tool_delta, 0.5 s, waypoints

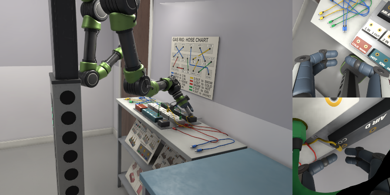R 295 425 1327, 62 73 27, -7 -29 95, 16, tips 0 -17 130, 12 16 130, -12 16 131. L -93 275 1561, -4 94 35, 79 24 -56, 16, tips 0 17 129, 12 -16 131, -12 -16 131. Base. Camera 1334, 1 24 97, 100 -3 0

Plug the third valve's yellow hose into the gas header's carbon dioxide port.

R504494507504496506501t500500500i500500500m500500500 L500500500t500501500i500501500m500500500 B500500500
